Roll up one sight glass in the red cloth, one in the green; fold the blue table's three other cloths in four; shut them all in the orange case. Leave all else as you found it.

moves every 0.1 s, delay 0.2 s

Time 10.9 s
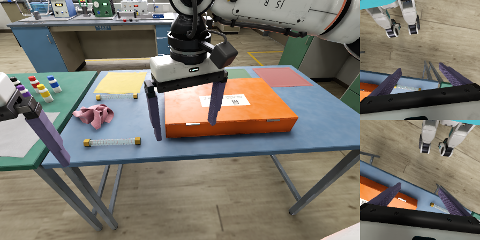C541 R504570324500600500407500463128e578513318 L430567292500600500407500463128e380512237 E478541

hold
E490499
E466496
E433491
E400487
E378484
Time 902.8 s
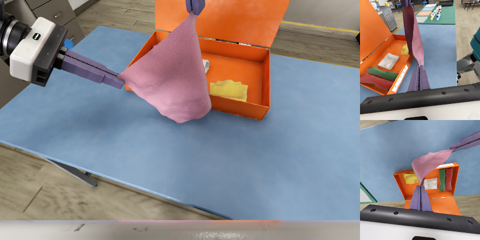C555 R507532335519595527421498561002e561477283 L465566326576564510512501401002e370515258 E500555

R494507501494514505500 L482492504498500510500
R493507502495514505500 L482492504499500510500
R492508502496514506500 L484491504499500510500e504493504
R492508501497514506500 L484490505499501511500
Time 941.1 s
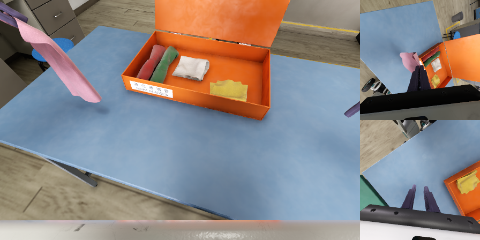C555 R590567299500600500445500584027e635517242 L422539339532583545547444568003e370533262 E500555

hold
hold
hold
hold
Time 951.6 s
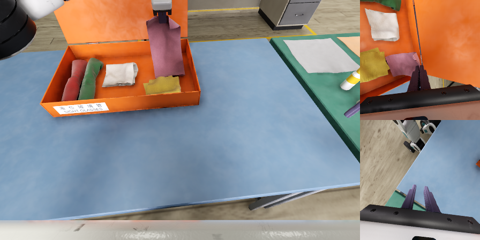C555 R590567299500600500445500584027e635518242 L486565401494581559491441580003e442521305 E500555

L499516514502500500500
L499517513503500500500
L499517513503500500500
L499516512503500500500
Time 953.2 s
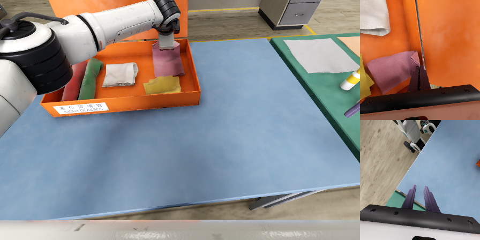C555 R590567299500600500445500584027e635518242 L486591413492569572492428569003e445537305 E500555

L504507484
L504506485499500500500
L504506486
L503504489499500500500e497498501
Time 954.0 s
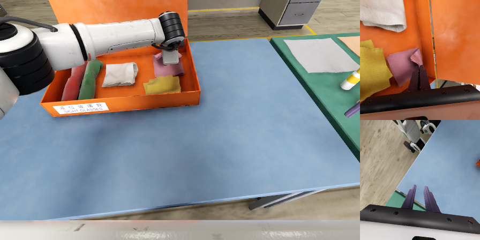C555 R590567299500600500445500584027e635518242 L489597401492569572492428569003e438537306 E500555

hold
L500500500
hold
hold
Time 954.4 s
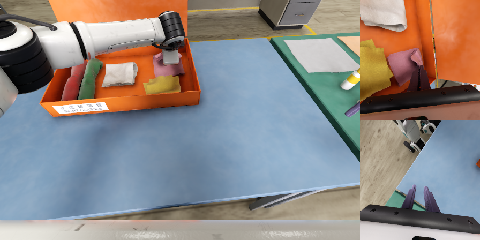C555 R590567299500600500445500584027e635517242 L489596401492569572492428569003e438536306 E500555

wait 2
L501500497499499500500
L503501493498499500500
L506501489496499500500
L507501486494498499500
L507502484493498499500
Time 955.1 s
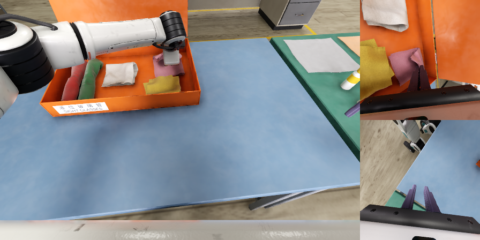C555 R590567299500600500445500584027e635517242 L490597400492570571492429570003e438536306 E500555

L505504484493498499500
L504505486493498499500
L503506487493499499500
L501508490494499499500
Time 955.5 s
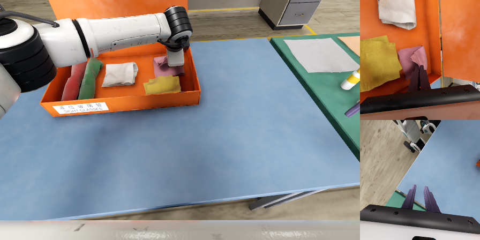C555 R590567299500600500445500584027e635517242 L492598393491577563489436576003e439536306 E500555

L499508494495499499500
L497508497
L496509498498500500500
L495509499498500500500
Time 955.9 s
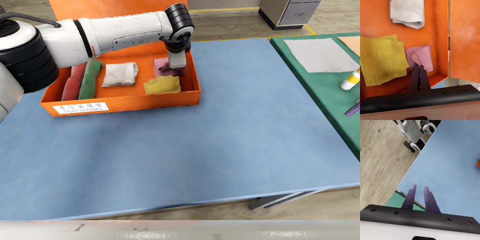C555 R590567299500600500445500584027e635517242 L493601389491582556486443581003e440536306 E500555

L495508500498500500500
L495507501498500499500
L495506500
L496505500499500500500
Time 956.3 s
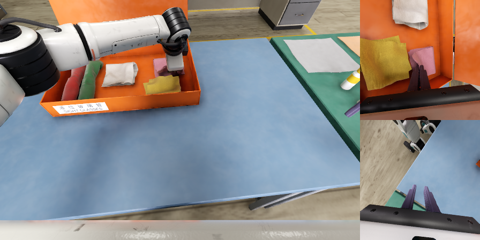C555 R590567299500600500445500584027e635517242 L491605389491584554486446583003e439538306 E500555

L497504500
hold
hold
hold
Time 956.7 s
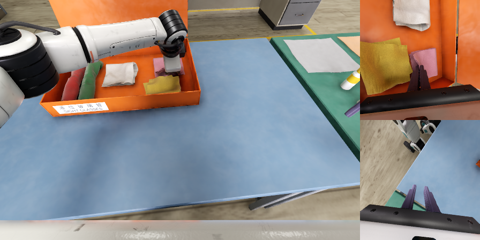C555 R590567299500600500445500584027e635517242 L489607389491585553486447583003e438539305 E500555

hold
L500500500500500500510
hold
hold
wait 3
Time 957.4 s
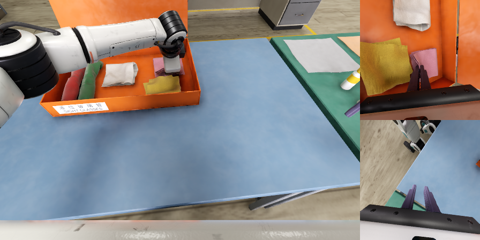C555 R590567299500600500445500584027e635517242 L489607389491585553486447583012e438539305 E500555

L501497499
L501494496
L501490494
L501488493
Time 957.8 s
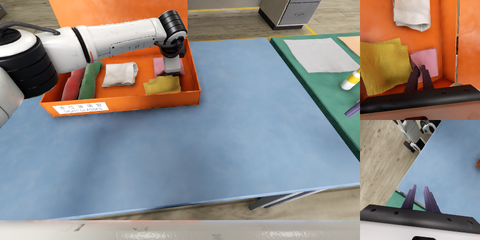C555 R590567299500600500445500584027e635517242 L490606388491585553486447584013e438538305 E500555

L502486492
L501486491
L500485491
L500482490499500500500
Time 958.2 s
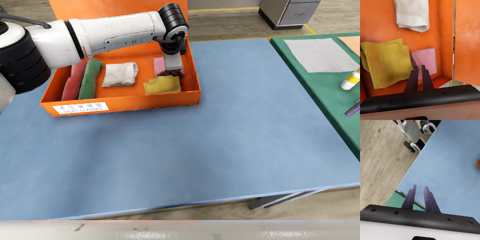C555 R590567299500600500445500584027e635517242 L490601386491585553486447583013e436536306 E500555

L498478487
L495473485498500500500
L494471485
L494472485498500500500
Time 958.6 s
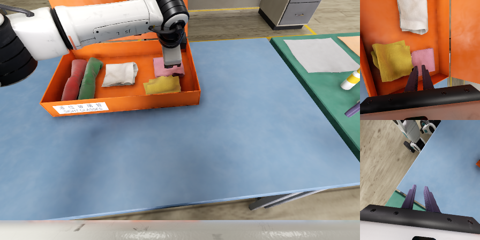C555 R590567299500600500445500584027e635517242 L489592380491585552486447584013e431530305 E500555

L495478487498500500500
L497484492
L499492496499500500500
hold
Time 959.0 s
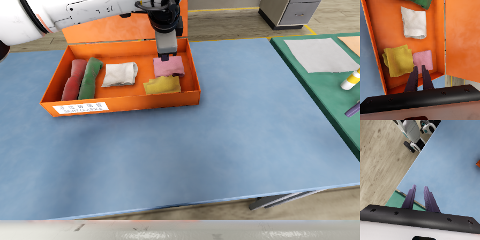C555 R590567299500600500445500584027e635517242 L487581374492586550486449585013e427525304 E500555

L499500500
hold
hold
hold
L500501500499502500503
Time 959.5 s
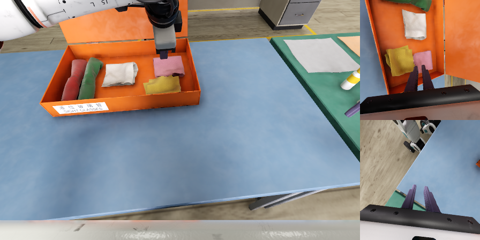C555 R590567299500600500445500584027e635517242 L487579373492587549486450585013e426525304 E500555

L499501501499504500505
L498502502498507500500e492498498
L499503501497510500503
L498503502496514500500
L497505502496516500500
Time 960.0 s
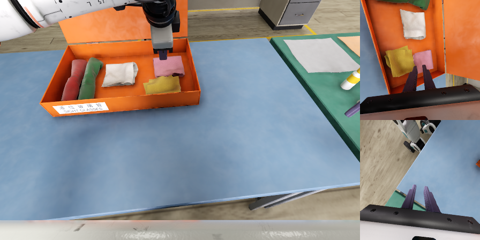C555 R590567299500600500445500584027e635517242 L486580374495587548491451587018e425525304 E500555

L496505502496516501500
L497504501496517501505
L497504501495517501500
L496505502495516501500
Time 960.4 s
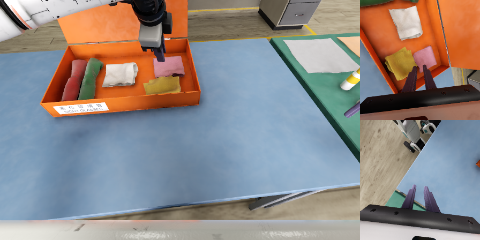C555 R590567299500600500445500584027e636518242 L485582375504590543512457589021e421526303 E500555

L496505502496516501500
L496504501496517501504
L497505501496517502500
L497506501497516504503
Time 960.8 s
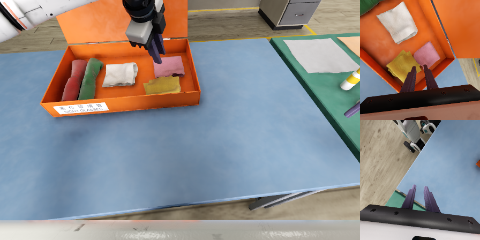C555 R590567299500600500445500584027e635518242 L484584375512593535534463586026e419528303 E500555

L498507501498516505500
L497507501498516505500
L497508501498516506500
L497508501498516507505
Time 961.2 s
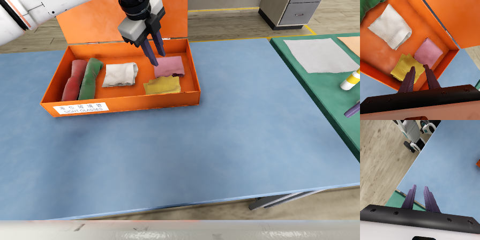C555 R590567299500600500445500584027e635518242 L482587376515595526557470577033e421529303 E500555

L498508501498516506500
L497507502499516506500
L497507501499516506500
L497507501498515506504
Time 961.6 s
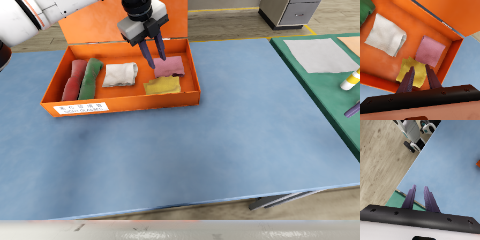C555 R590567299500600500445500584027e635518242 L481590376512597520576478561038e426530304 E500555

L497507502498515506500
L496507502499516507500
L497507502499516506500
L497507502498516506500
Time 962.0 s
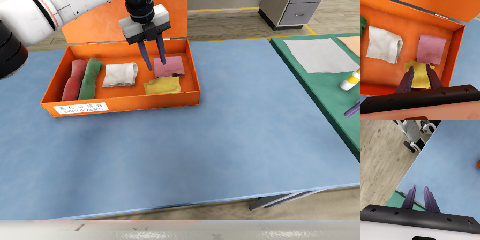C555 R590567299500600500445500584027e635518242 L479594377507599514591488539042e433530305 E500555

L497507501498514506500
L498506501499511505503
L498504501499508503500
L499502501500505502500
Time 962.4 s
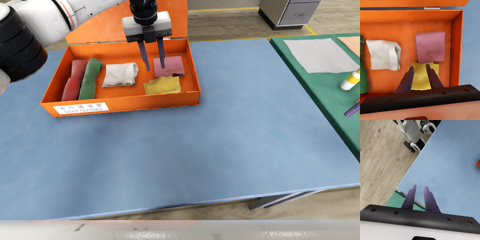C555 R590567299500600500445500584027e635518242 L478596377501599511598496520042e439531306 E500555

L500501500500502501500
hold
hold
L499502500500501500492
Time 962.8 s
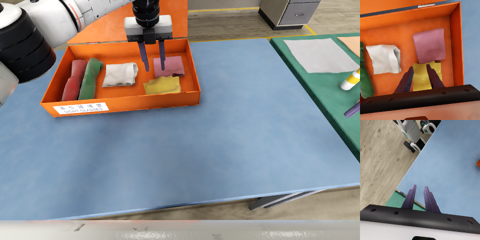C555 R590567299500600500445500584027e635518242 L478597378499599510599500511045e441531306 E500555

L499504499499501500485
L499507498498501500500
L499509497498502500483
L498511497497503499500
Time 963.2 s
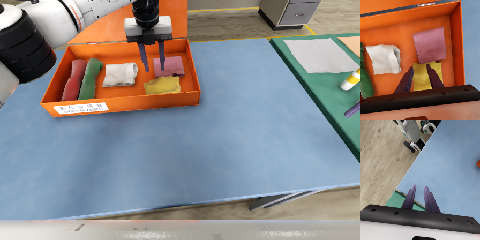C555 R590567299500600500445500584027e635518242 L477598378499600510599500511045e441531306 E500555

L497513497497503499500
L498513497498502500500
L499511497498501500500
L499509499499501500500
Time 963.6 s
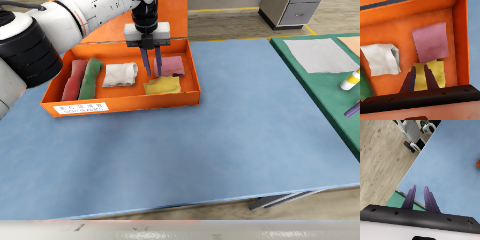C555 R590567299500600500445500584027e635518242 L477603376500600505600499507028e442534306 E500555

L500508500
L500508500
L500508500
L500507500
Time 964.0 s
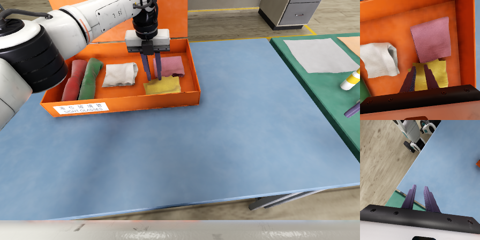C555 R590567299500600500445500584027e635518242 L476608376500600504600500505028e443537306 E500555

L500505500
L500504500
L500503500
hold
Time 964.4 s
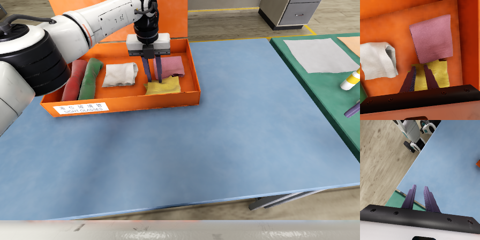C555 R590567299500600500445500584027e635518242 L476610376500600504600500505028e444538305 E500555

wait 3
L499502500
L499503500
L500504500
L500504501
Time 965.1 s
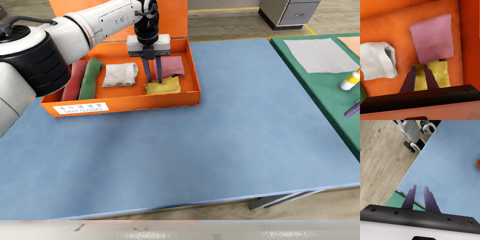C555 R590567299500600500445500584027e635518242 L476611376500600504600500505028e444538305 E500555

L500505501
L500505500500500500496
hold
L500505500500500501494
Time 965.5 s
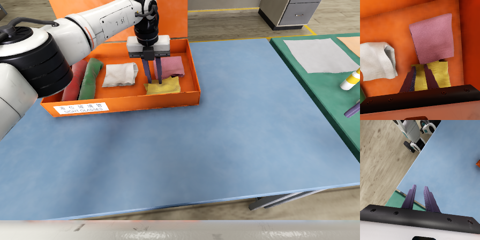C555 R590567299500600500445500584027e635518242 L476612376500600504600499505028e444538306 E500555

L500505500500500501490
L499505500500500500496
hold
hold
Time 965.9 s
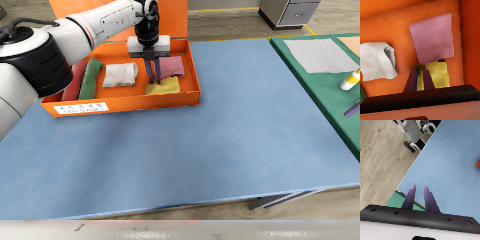C555 R590567299500600500445500584027e635518242 L476612376500600504600500505016e444538306 E500555

L500505500500500501497
L500505500
hold
L500505500499500500493
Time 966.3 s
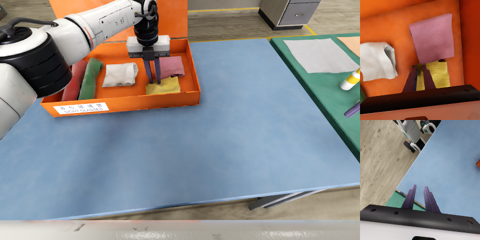C555 R590567299500600500445500584027e635518242 L476612376500600504600500505018e444538306 E500555

L500504500499500500504
L500504500500500500488
hold
hold
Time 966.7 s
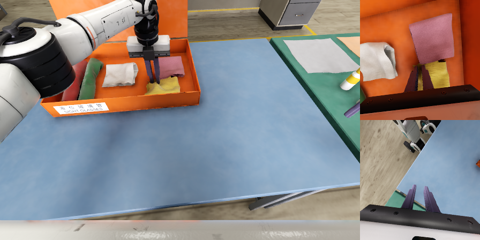C555 R590567299500600500445500584027e635518242 L476612376500600503600500505012e445538305 E500555

hold
hold
hold
hold
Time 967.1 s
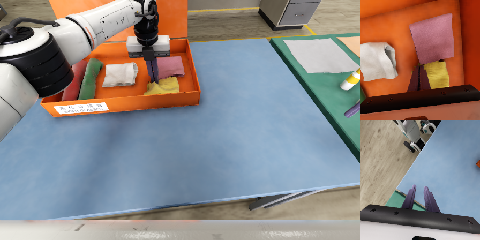C555 R590567299500600500445500584027e635518242 L476612376500600504600500505003e445538306 E500555

hold
L500501500
L501501499
L501498498501500500500
L500494496
L499491496501500500500
L500488496501499500500
